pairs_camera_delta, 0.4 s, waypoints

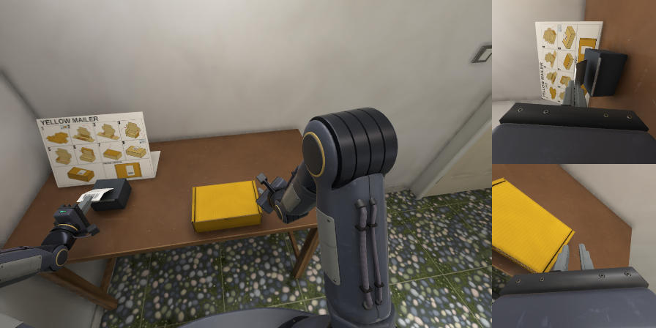R 65 86 782, -24 -12 96, 67 -74 8, 19. L -555 128 765, -10 -57 82, 1 82 57, 0. Base. Camera 767, 0 -71 -71

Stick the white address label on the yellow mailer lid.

R: position x=-30 y=-28 z=+7 rotation rx=-21.5 ry=+4.3 rz=-28.8 | L: position x=+72 y=-57 z=-52 rotation rx=+0.0 ry=+0.1 rz=+0.1 | base forward=+0 left=+0 turn_left=+0.0
